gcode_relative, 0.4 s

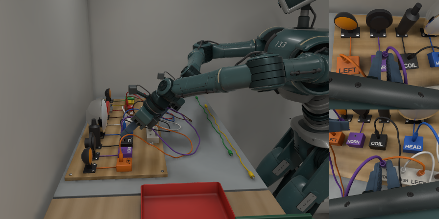R 564 100 95, 65 29 -70, 42 -91 1, 11. L 649 239 94, 69 -12 -72, -17 -98 0, 11. Base. Camera 514 1242 494, 1 -95 -30, -100 -1 0

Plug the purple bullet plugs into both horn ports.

T1 G91 G1 X2.6 Y0.9 Z-26.4 A0.0 B0.0 C0.0 S0.4
T2 G91 G1 X2.9 Y-0.2 Z-26.0 A0.0 B0.0 C0.0 S0.2
